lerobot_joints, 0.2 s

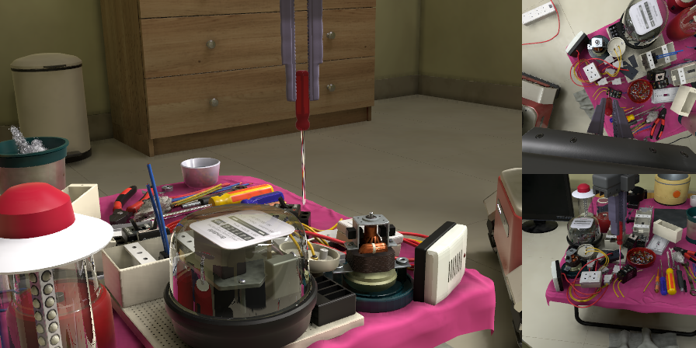R joints -35 88 47 0 44 -67, 597 407 195, 0 -1 -100, 97 22 0, 15. Camera 461 1158 307, 24 -93 -27, -97 -24 -3
{"j1.pos": -35.3, "j2.pos": 88.5, "j3.pos": 47.4, "j4.pos": -0.3, "j5.pos": 44.4, "j6.pos": -67.3, "grip.pos": 12}

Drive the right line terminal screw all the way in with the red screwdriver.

{"j1.pos": -35.2, "j2.pos": 88.8, "j3.pos": 47.0, "j4.pos": 0.0, "j5.pos": 44.8, "j6.pos": -92.8, "grip.pos": 5}
